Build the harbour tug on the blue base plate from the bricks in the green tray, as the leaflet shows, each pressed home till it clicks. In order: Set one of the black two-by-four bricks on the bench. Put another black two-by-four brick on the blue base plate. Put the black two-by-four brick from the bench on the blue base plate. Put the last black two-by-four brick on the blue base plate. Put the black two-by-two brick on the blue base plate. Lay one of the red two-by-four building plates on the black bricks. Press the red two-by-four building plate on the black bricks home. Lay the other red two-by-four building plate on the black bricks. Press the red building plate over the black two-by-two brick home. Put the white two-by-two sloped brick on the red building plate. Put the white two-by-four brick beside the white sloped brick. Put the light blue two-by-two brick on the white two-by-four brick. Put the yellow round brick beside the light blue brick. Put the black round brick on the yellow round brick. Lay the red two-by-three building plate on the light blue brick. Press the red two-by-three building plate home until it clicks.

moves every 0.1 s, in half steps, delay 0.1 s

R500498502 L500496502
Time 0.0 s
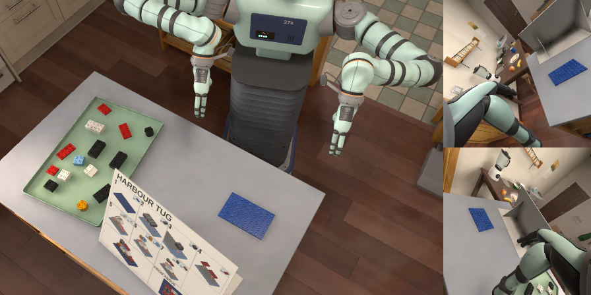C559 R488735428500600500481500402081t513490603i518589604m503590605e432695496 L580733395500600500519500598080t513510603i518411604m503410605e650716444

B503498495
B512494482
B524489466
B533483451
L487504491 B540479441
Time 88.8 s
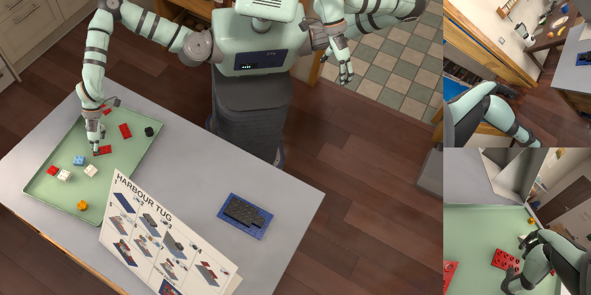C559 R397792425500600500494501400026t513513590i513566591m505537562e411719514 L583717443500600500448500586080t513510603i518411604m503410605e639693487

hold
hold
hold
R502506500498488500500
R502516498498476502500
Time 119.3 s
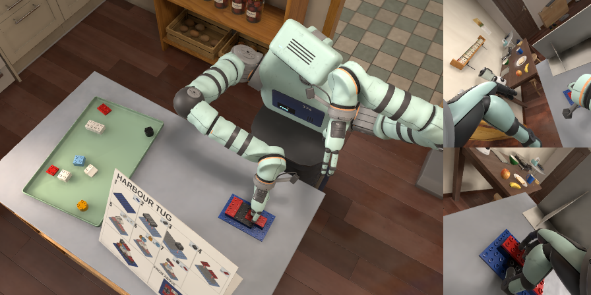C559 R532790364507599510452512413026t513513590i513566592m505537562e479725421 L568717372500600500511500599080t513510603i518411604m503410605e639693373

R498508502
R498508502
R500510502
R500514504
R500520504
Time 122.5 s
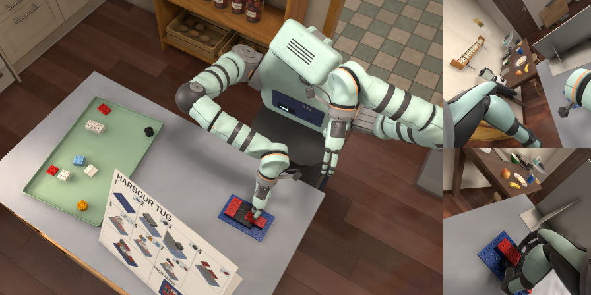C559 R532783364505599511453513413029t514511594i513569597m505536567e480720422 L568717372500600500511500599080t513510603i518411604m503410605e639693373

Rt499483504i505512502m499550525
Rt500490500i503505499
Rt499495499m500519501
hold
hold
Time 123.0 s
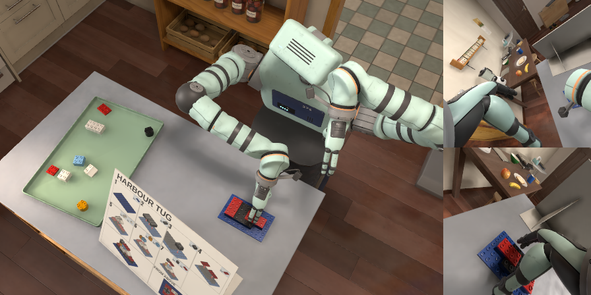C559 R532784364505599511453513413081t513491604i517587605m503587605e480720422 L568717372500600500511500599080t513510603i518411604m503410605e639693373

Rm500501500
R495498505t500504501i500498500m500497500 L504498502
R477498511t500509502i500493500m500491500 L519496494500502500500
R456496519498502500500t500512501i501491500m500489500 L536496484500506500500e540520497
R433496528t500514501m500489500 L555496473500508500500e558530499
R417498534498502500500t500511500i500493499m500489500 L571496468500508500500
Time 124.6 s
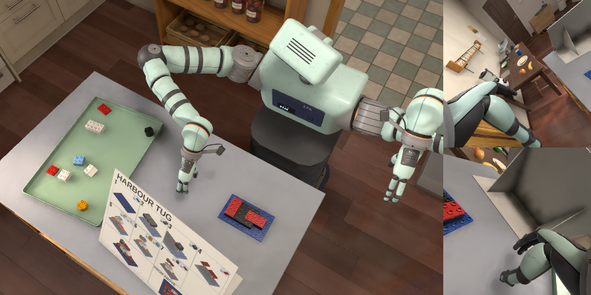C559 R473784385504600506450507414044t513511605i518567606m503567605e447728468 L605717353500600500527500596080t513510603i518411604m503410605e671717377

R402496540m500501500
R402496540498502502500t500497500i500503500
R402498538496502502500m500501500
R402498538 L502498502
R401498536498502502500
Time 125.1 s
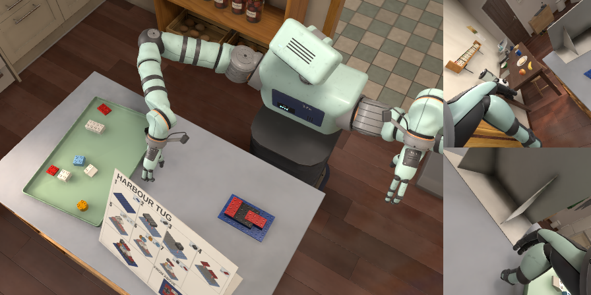C559 R446784395503600504449505414042t513512605i518566605m503567605e445730488 L605717353500600500528500596080t513510603i518411604m503410605e672717378

R401498532498502502500
R398496524498502502500
R397496516496502502500
R400498508
R403498501498502502500e494508466
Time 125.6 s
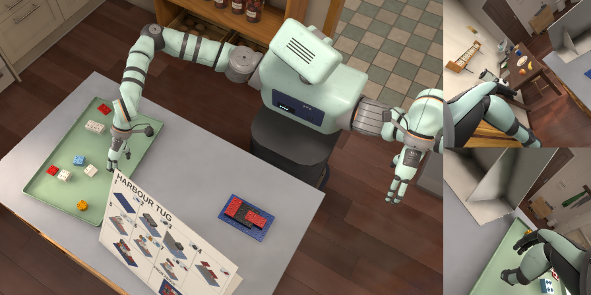C559 R417784402502600502447502415042t513512604i518567605m503566605e446732494 L605717353500600500528500596080t513510603i518411604m503410605e672717378

R415498498498502502500
R427500498498502504500
R442508501498502504500
R460512501
R478514499498500502500
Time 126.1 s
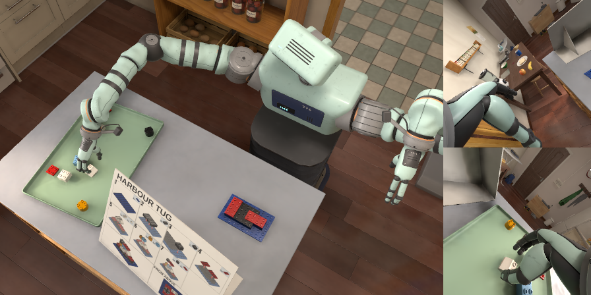C559 R395785402501600500446501416042t513512604i518567605m503566605e444735485 L605717353500600500528500596080t513510603i518411604m503410605e672718377

R490514499
R498508500
hold
hold
hold
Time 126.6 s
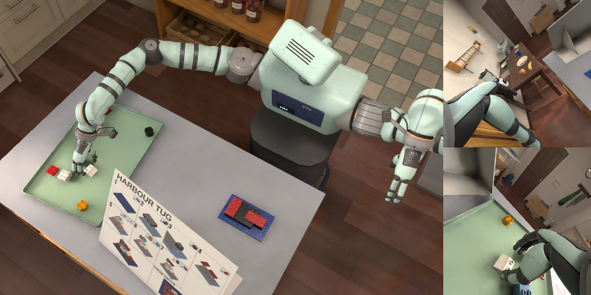C559 R391788402500600500446500416042t513512604i518567605m503566605e444738483 L605717353500600500528500596080t513510603i518411604m503410605e672718378

hold
hold
R504496500
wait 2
R502508502
R500520502
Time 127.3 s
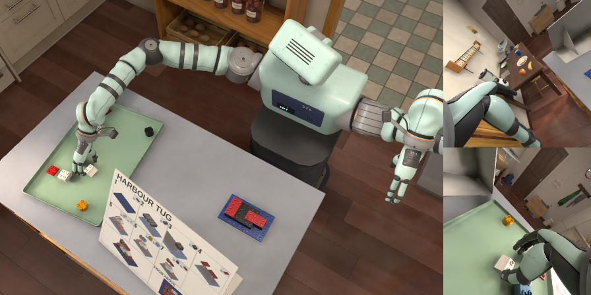C559 R391789402500600500446500416042t513512604i518567605m503566605e444738483 L605717353500600500528500596080t513510603i518411604m503410605e672718377

R498524502
R500524502
R502518502
R502512502
R502504502
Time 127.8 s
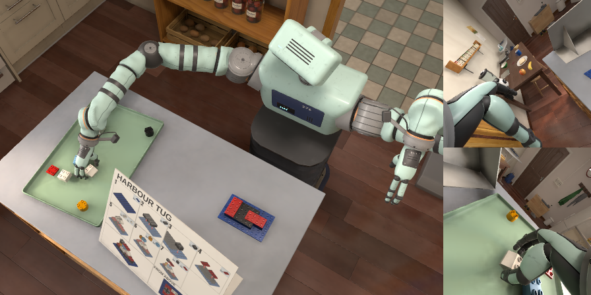C559 R391795402500600500446500416042t513512604i518567605m503566605e443740483 L605717353500600500528500596080t513510603i518411604m503410605e672718377

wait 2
Rt500503500i500497500m500497500
Rt500505500i500495500m500495500
Rt500505500i500495500
Rt500505500i500495500m500495500
Rt500504500i500495500m500495500
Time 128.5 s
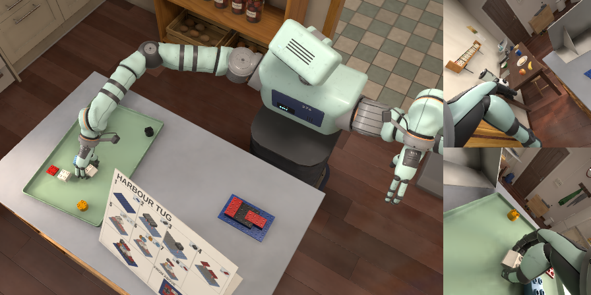C559 R391796402500600500446500416035t513515604i518563605m503563605e443740483 L605717353500600500528500596080t513510603i518411604m503410605e672718377

Rt500504500i500495500m500495500
Rt500499500i500495500m500495500
Rt500504499i500498499m500499499
Rt500510498i500495499m500499499
Rt501516497i500494498m500498499
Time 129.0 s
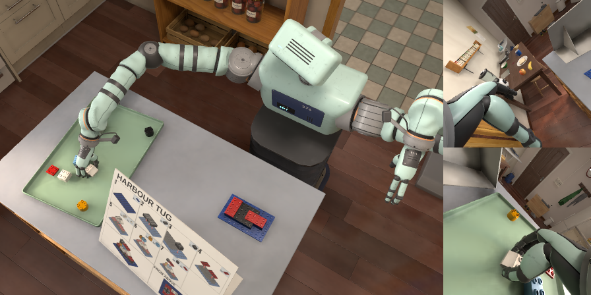C559 R391796402500600500446500416029t513516605i518558606m503558605e443740483 L605717353500600500528500596080t513510603i518411604m503410605e672718377

Rm500497499
R502488502t501514497i499491498m500495499
R502478502
R504464502
R512452501
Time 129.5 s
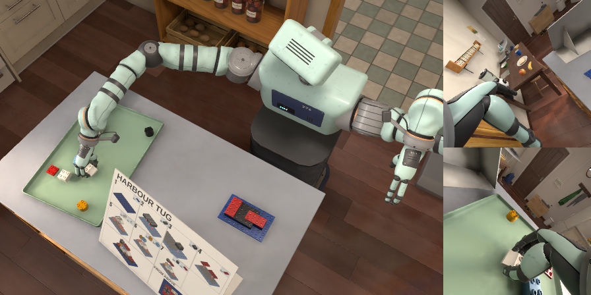C559 R391794402500600500446500416027t513519604i517559605m503559605e443740483 L605717353500600500528500596080t513510603i518411604m503410605e672718377

R538446502
R567446502502498500500
R591462504
R605484502
R611496499
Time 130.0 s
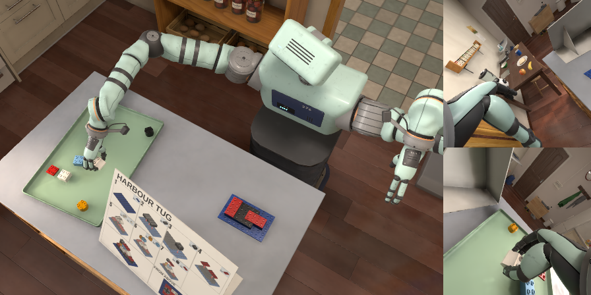C559 R404782402500600500447500415027t513519604i517558605m503559605e445733490 L605717353500600500528500596080t513510603i518411604m503410605e672718378

R612498493500498498500
R611498483e502490498
R608498475e499488478
R607498467500498498500
R604498460
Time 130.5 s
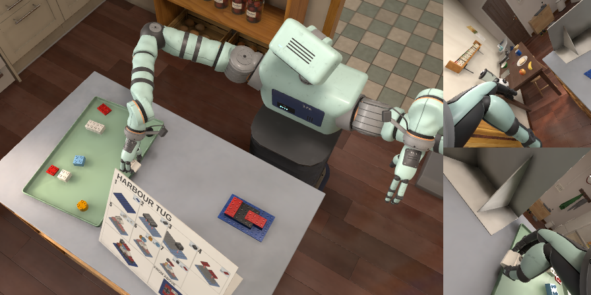C559 R433782399499600500447500415027t513519604i517558605m503559605e446730493 L605717353500600500528500596080t513510603i518411604m503410605e672717378

R602496458
R602498458500498500500
R602498460
R600496460
R602498460500498498500e516488412
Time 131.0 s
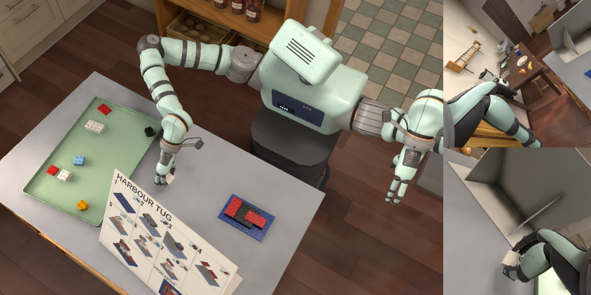C559 R461782387499600500448499415027t513519604i517558605m503559605e446729477 L605717353500600500528500596080t513510603i518411604m503410605e672718378

R602498458
R600496458500498500500
R600498460
R600498460
R600496460500498498500
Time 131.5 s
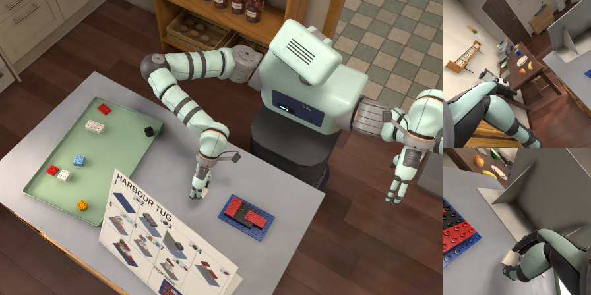C559 R489782376499600500449500414027t513519604i517558605m503559605e453726452 L606717353500600500528500596080t513510603i518411604m503410605e672718378

R598496460
R594498463
R585498466498498500500
R573500471
R560506479
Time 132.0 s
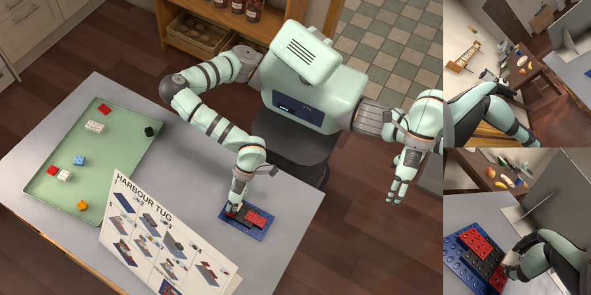C559 R515782364499600501450500413027t513519604i517558605m503559605e469723430 L606717353500600500528500596080t513510603i518411604m503410605e672718378

R545512485
R527516491
R514514496
R504508500
hold
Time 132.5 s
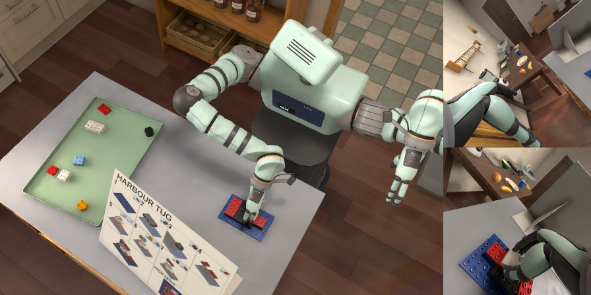C559 R526786360499600500450500413027t513519604i517558605m503559605e478724422 L606717353500600500528500596080t513510603i518411604m503410605e672717377

hold
R500496504
Rt501516496i500489497m500494498
R496500500498500502500t502525492i500483495m501491497
R492504499t502526491i500482494m501490496
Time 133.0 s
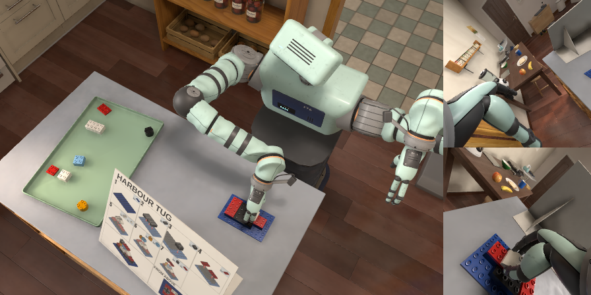C559 R526787360499600500450500413027t513519604i517558605m503559605e478725422 L606717353500600500528500596080t513510603i518411604m503410605e672718378

R494502501498500502500t502527491m501490496
hold
hold
hold
hold
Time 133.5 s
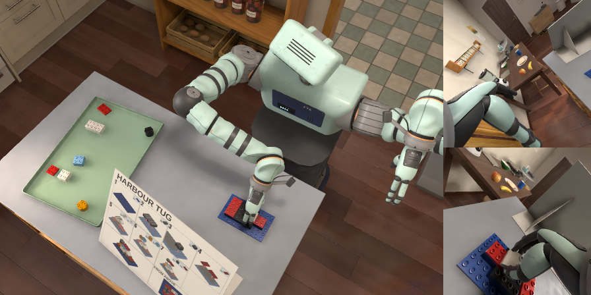C559 R526788359498600499450498413026t512519604i518557605m504558605e478725421 L606717353500600500528500596080t513510603i518411604m503410605e672718377

hold
R496498504
hold
hold
hold
R498496502502504498500
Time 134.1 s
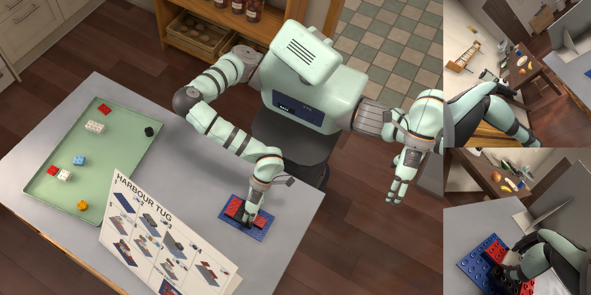C559 R525788359498600499450498413026t512519604i518557605m504558605e478725422 L606717353500600500528500596080t513510603i518411604m503410605e672718377

R500498500502508496500
R500500500500508498500t504527491
R500502502
R498504504500500500500
R498508504
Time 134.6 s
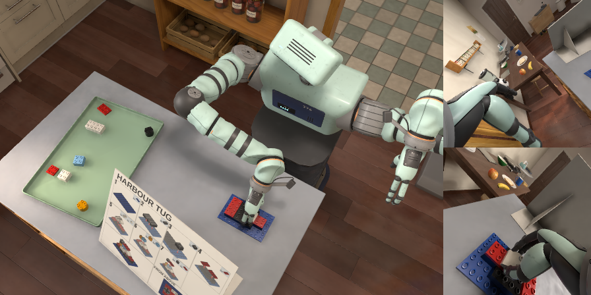C559 R525788359499600500446500416026t513519604i518557605m504558605e479725421 L606717353500600500528500596080t513510603i518411604m503410605e672718378

R500510502
R500514502
R498514504
R498514504
hold
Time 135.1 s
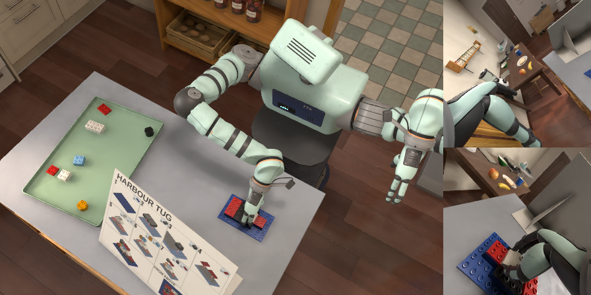C559 R525789359500600499447499415026t513519604i518557605m504558605e478726421 L606717353500600500528500596080t513510603i518411604m503410605e672717377

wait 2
R500510502t501514497i499491498m500495499
R500504504t500501500i500500501m500499500
R498500504t500499500i500501500m500501500
R498498504t500498500i500501500m500501500
R500496504t500498500i500502500m500502500
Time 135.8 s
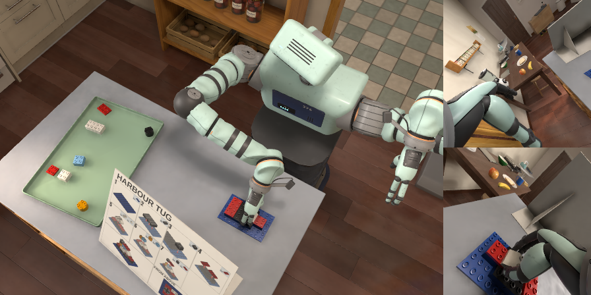C559 R525790359500600500446500416029t513517605i518559606m504559605e478726421 L606717353500600500528500596080t513510603i518411604m503410605e671718377

R500494504t500498500i500503500m500503500
R500488504t500492500i500509500m500509500
R500482502t500488500i500513500m500514501
R500474502t500484500i500517500m500518501
R496466504t500485500i500516500m500516500
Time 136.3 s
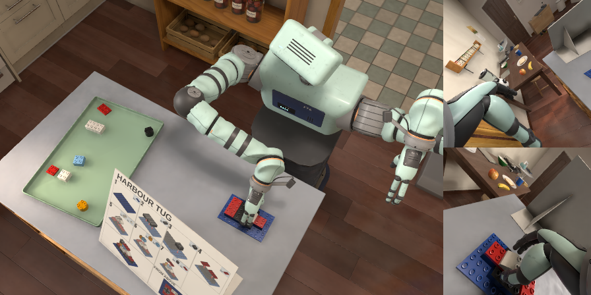C559 R525787359500600500447500415049t512508605i518569606m504570605e478725421 L606717353500600500528500596080t513510603i518411604m503410605e672718377

R487462510m499509500
R476466519500502500500 L498496504
R454474534500510500500m500501500
R431482546500520500500i499500500
R416490556500524500500
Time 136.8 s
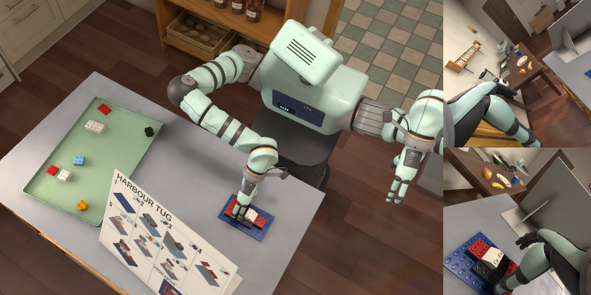C559 R517779364500600500442500418075t512496605i518583606m503582606e474719427 L606717353500600500528500596080t513510603i518411604m503410605e671717377

R410496559502526500500
R410498561502528500500
R410498561500528502500
R408498561502526502500
R408498561502526500500
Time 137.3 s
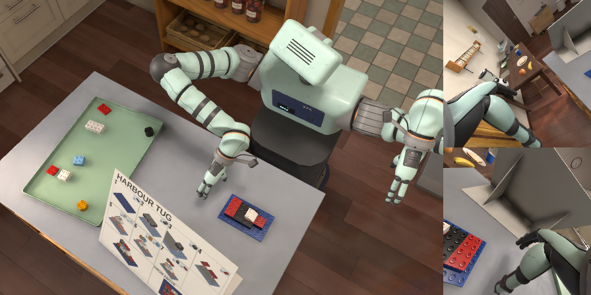C559 R493779380500600499424499435075t512495605i517583606m504583606e461716445 L606717353500600500528500596080t513510603i518411604m503410605e672718378

R408498561502528500500
R408498561502528502500
R408500559502528502500
R408500561500528500500
R410498561500526500500
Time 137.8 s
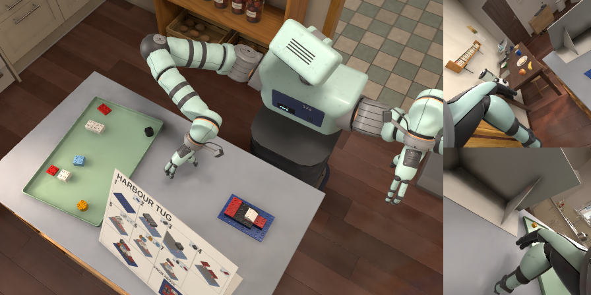C559 R468779395500600500410500456075t512495605i517583606m504583606e451717466 L605717353500600500528500596080t513510603i518411604m503410605e672718378

R410498561502526502500
R408498559502528502500
R408498559500528502500
R410498561500526502500
R412498561500526502500
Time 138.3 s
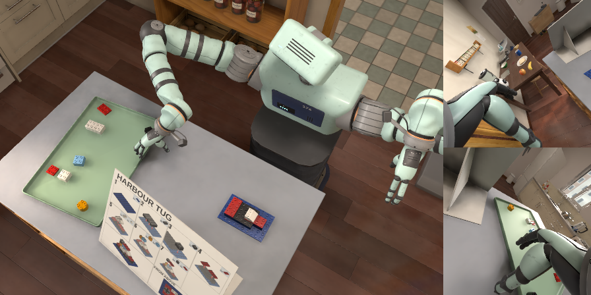C559 R443779411500600500402500480075t512496605i517583606m504583606e448722487 L605717353500600500528500596080t513510603i518411604m503410605e672718377

R412498559500526502500
R412496559502526500500
R410496559502528500500
R410498559500528502500
R412498559500526502500
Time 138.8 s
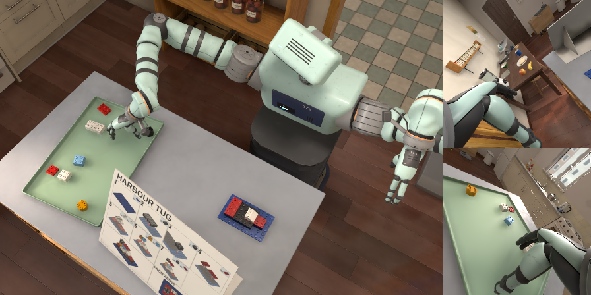C559 R418779427501600500400501505075t512496605i517583606m504583606e449726500 L605717353500600500528500596080t513510603i518411604m503410605e672718377

R412496559500526502500
R414496556500526502500
R418498554500524502500
R427504549500522502500
R438514541500520502500
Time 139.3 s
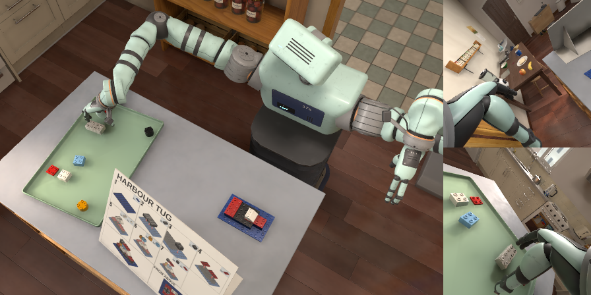C559 R395779443501600500404501529075t512496605i517583606m504583606e450728504 L605717353500600500528500596080t513510603i518411604m503410605e672718377

R457524529500516504500
R474530517500512504500e494500481
R487528508
R496520502500502502500
R500510502
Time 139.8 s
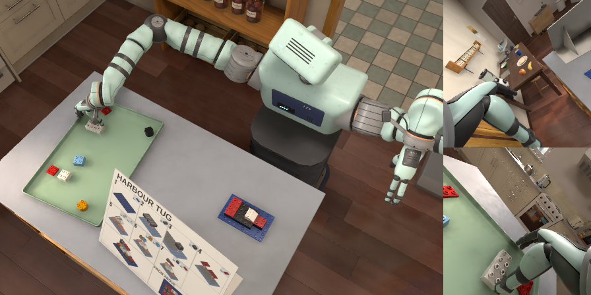C559 R385787448500600500408500539075t512496605i517583606m504583606e449729501 L605717353500600500528500596080t513510603i518411604m503410605e672717378

R502502502
hold
hold
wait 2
R504496500
R504494498
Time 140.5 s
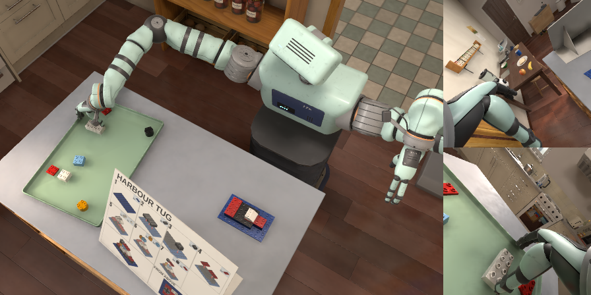C559 R385788448500600500408500540075t512496605i517583606m504583606e448729501 L605717353500600500528500596080t513510603i518411604m503410605e672717378

hold
hold
hold
R506508499
R510518497500500498500
R508522497
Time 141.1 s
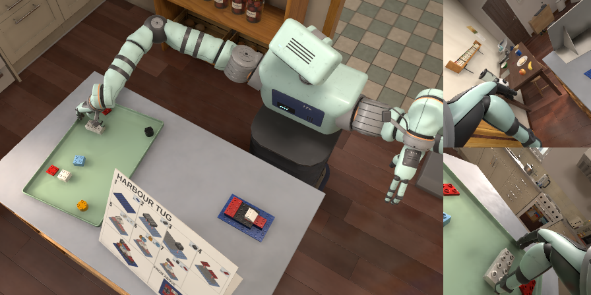C559 R386789448500600500408500540075t512496605i517583606m504583606e448729500 L605717353500600500528500596080t513510603i518411604m503410605e672717378

R504522498
R504518500
R504512502
hold
R502498500
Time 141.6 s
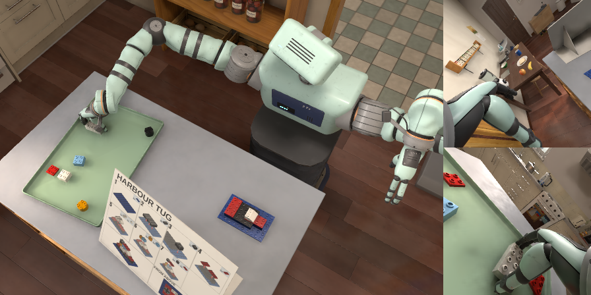C559 R387795447501600500408500540075t512496605i517583606m504583606e448730499 L605717353500600500528500596080t513510603i518411604m503410605e672717378

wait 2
Rt500502500i500498500m500498500
Rt500504500i500496500m500496500
hold
Rt500504500i500497500m500496500
Rt500504500i500497500m500496500
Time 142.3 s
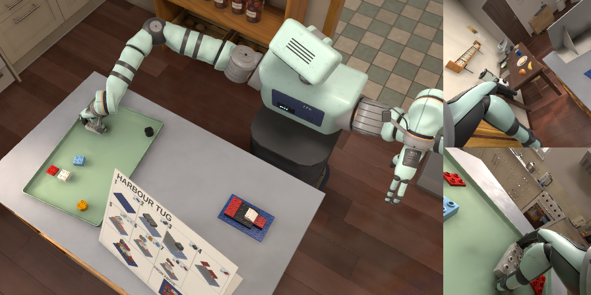C559 R387795447501600500408501540068t513499605i517579606m504579606e448730499 L605717353500600500528500596080t513510603i518411604m503410605e672717378

Ri500497500m500495500
Rt500503500i500497500m500495500
Rt500499500i500497500m499500500
Ri500497500
Ri500501500m500500499
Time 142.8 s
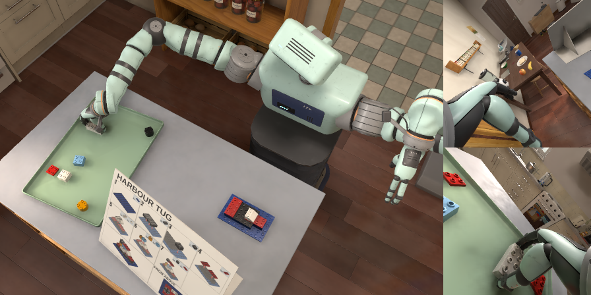C559 R387795447501600500408501540062t513501605i517576606m504575606e448730499 L605717353500600500528500596080t513510603i518411604m503410605e672717378

Rt500507500i500499500m500497499
Rt501513500i500495500m500495499
R502494502t501515500i500492500m500495500
R502488502t500513500i500492500m500494500
R502478502t500513500i500491500m500493500
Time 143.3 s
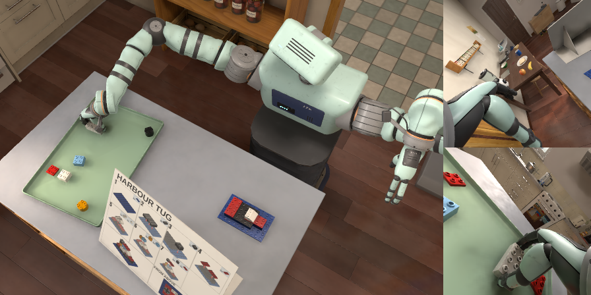C559 R387795447501600500408501540059t513503605i517575605m503575605e448730499 L605717353500600500528500596080t513510603i518411604m503410605e672717378

R502466502
R504452500t500514500
R513434492500494500500
R530426484500484500500
R555442467500478502500
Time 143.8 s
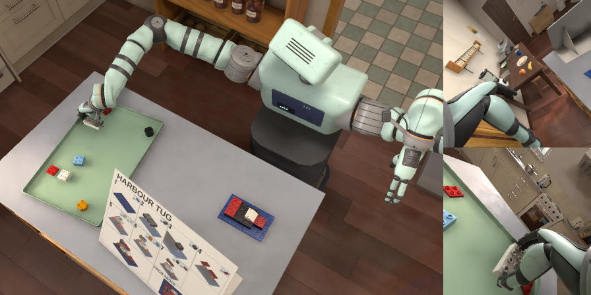C559 R388784446501600500407501538059t513503605i517574605m503574605e449729501 L605717353500600500528500596080t513510603i518411604m503410605e672717378

R577466453500474500500
R586484446500472500500
R588494443500472500500
R590498443500474498500
R592498445500474498500
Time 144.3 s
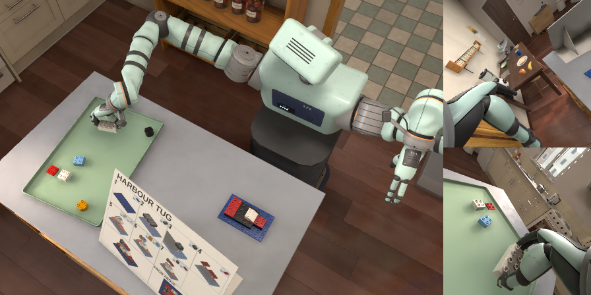C559 R407776434499600500401499514059t513503605i517574605m503574605e450727503 L605717353500600500528500596080t513510603i518411604m503410605e672717378

R592498445500472498500e497486470
R590498443500472498500
R590498443500472498500
R590500445500472498500
R590498445500472498500
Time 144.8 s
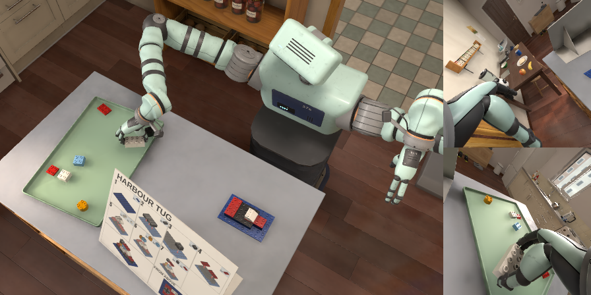C559 R432776418499600500401499489059t513503605i517574605m503574605e449724496 L605717353500600500528500596080t513510603i518411604m503410605e671717377

R590498443500472498500
R590498443500472500500
R592498445500472500500e506478431
R590498445500472498500
R588498445500474498500
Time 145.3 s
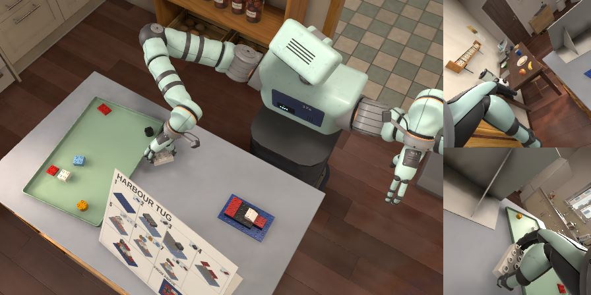C559 R456776403499600501407499463059t513503605i517574605m503574605e449719479 L605717353500600500528500596080t513510603i518411604m503410605e671717377

R588498445498474498500
R590498445498472498500
R590496445500472498500
R588498445500472500500
R588498445498472500500
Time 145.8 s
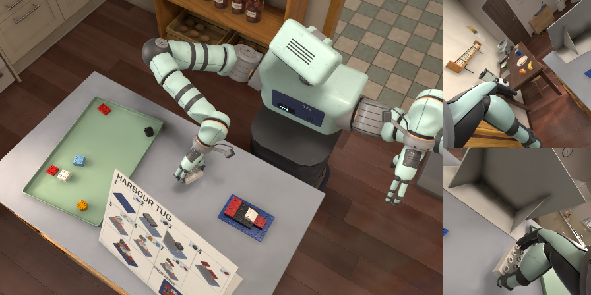C559 R481776387499600501419500441059t513503605i517574605m503574605e454716458 L605717353500600500528500596080t513510603i518411604m503410605e672717377

R588498445498472498500
R585496448500472498500
R581498450500474498500
R573500455498478498500
R564502460498480498500
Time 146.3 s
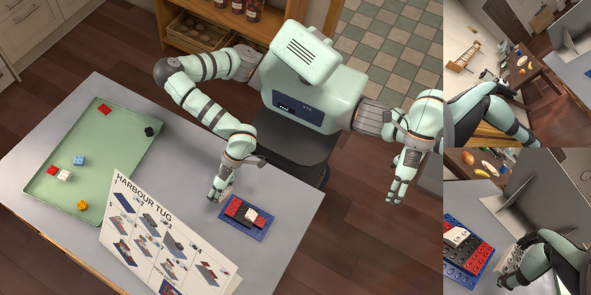C559 R504776372498600501437500422059t513503605i517574605m503574605e465716439 L606717353500600500528500596080t513510603i518411604m503410605e672717377

R551506468498482498500
R538512477498486498500t499514500m501494499
R523516487
R511516495
R504508500
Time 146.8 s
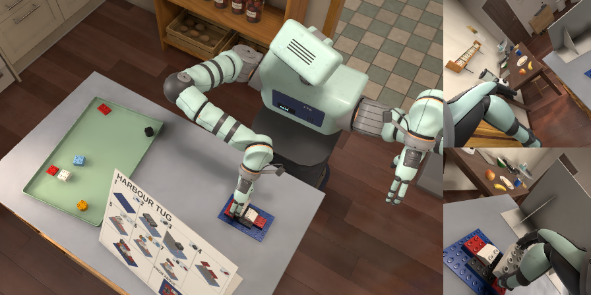C559 R517779364499600500449500414059t512503605i517574605m504574605e472719429 L606717353500600500528500596080t513510603i518411604m503410605e672717377

R500500502
hold
hold
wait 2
R496498504
Rt501514500
